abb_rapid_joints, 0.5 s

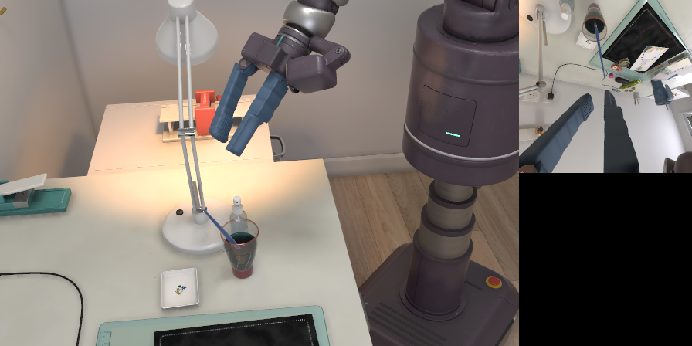R joints 15 9 3 32 -14 -8 -3, 669 -129 316, 74 -6 -67, 4 100 -5, 27. Torso joints 264. Camera 1233 450 863, -59 -54 -60, -66 75 -4
MoveAbsJ [14.5,9.3,3.2,31.7,-14.4,-7.5,-3.4], vmax, fine, tool0;
g_MoveTo 27.0;
Set_torso [264.1];

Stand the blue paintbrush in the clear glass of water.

Stop;
